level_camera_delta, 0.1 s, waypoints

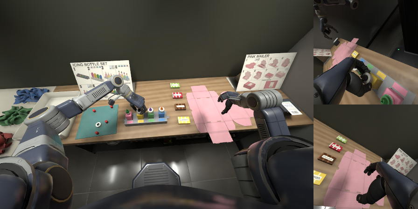R 372 493 334, 0 100 0, 18 0 98, 68, tips 15 5 125, 24 88 125, 6 89 125, -10 41 66, -21 39 60. L -117 589 360, 0 100 0, -94 0 34, 26, tips 15 -25 124, 24 -66 125, 7 -67 125, -10 -43 56, -22 -42 51. Base. Camera 710, 0 82 57, 100 0 0

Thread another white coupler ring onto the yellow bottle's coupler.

R500500500499499500501t500500500i500500500m500500500r500500500l500500500 L499503500499546500485t502477493i498511496m500512496r500500500l500500500 B500499501
